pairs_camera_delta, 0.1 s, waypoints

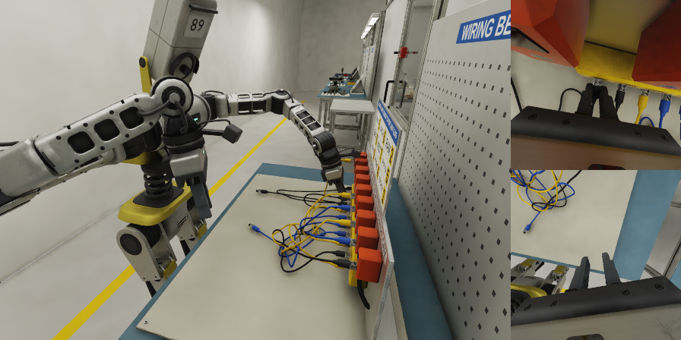R -94 70 531, 19 90 39, 13 37 -92, 24. L 311 93 995, 39 89 24, -30 36 -88, 14. Base. Camera 530, 0 -92 -38

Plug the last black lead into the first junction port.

R: position x=+2 y=+0 z=+0 rotation rx=+0.3 ry=+0.1 rz=-0.2 | L: position x=+10 y=+0 z=-4 rotation rx=-0.5 ry=-0.3 rz=-1.2 grip=-14 | base forward=+1 left=+0 turn_left=+0.0
